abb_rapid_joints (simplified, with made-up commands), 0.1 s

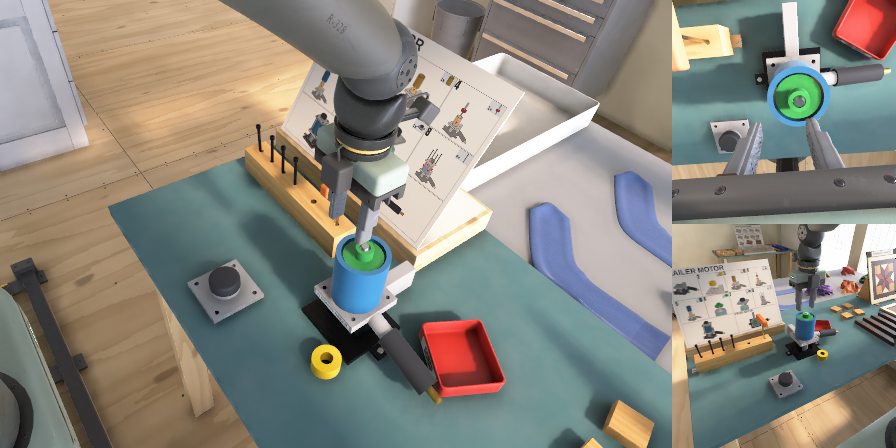R joints 33 26 36 107 -18 53 11, 518 -36 1041, 0 0 -100, 0 -100 0, 44. Torso joints 574. Camera 200 -342 1474, 49 51 -71, 78 -62 9
MoveAbsJ [33.1,25.7,35.9,107.3,-18.4,52.9,11.4], v10, fine, tool0;
g_MoveTo 43.8;
Set_torso [573.8];

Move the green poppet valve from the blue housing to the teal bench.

MoveAbsJ [33.5,27.5,35.0,103.9,-18.9,54.6,9.7], v200, fine, tool0;
